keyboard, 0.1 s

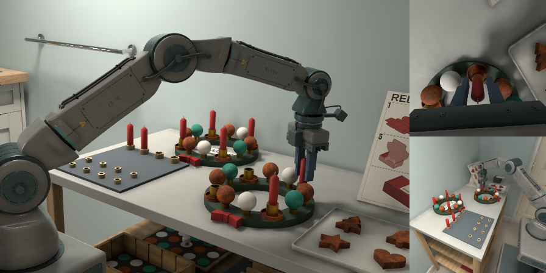R 259 414 1127, 1 100 0, 39 0 -92, 32. Base. Camera 491, 1 28 96, 100 -3 0

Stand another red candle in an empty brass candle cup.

> r11
